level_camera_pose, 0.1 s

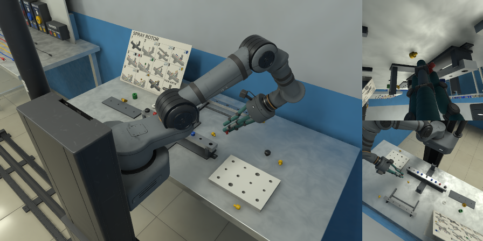R 187 699 864, -64 73 23, 24 47 -85, 21. Base. Camera 777, -1 61 79, 100 1 0
R547675466436573523524547415021 B500500500

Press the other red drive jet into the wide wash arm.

R541674464426561528526565428010
